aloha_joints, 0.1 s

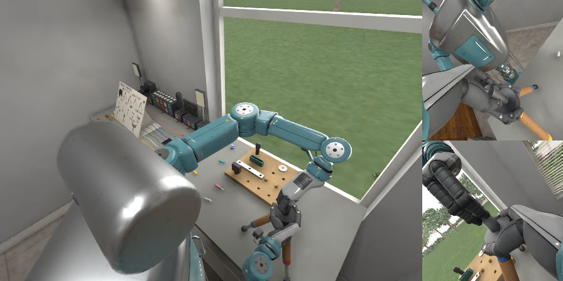R joints 49 4 -83 97 150 41 -18, 421 228 233, 8 99 -9, 100 -9 -3, 35, tips 15 21 123, 23 74 124, 6 68 124. L joints 104 40 -95 84 133 -101 -102, 421 200 291, -1 0 -100, 87 49 -1, 18, tips 14 -31 124, 24 -62 125, 6 -64 125. Torso joints 344. Base. Camera 215 -142 863, -4 76 -65, 100 0 -6
[1.810, 0.698, -1.651, 1.474, 2.316, -1.764, -1.782, 0.18, 0.014, -0.031, 0.124, 0.024, -0.062, 0.125, 0.006, -0.064, 0.125, 0.862, 0.075, -1.457, 1.694, 2.610, 0.712, -0.309, 0.36, 0.015, 0.021, 0.123, 0.023, 0.074, 0.124, 0.006, 0.068, 0.124, 0.344, 0.000, 0.000, 0.000]

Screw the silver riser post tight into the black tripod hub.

[1.861, 0.555, -1.736, 1.419, 2.266, -1.946, -2.174, 0.03, 0.013, -0.037, 0.122, 0.024, -0.058, 0.124, 0.006, -0.061, 0.124, 0.863, 0.076, -1.458, 1.696, 2.606, 0.712, -0.311, 0.21, 0.014, 0.037, 0.120, 0.023, 0.063, 0.122, 0.007, 0.060, 0.121, 0.343, 0.000, 0.000, 0.000]
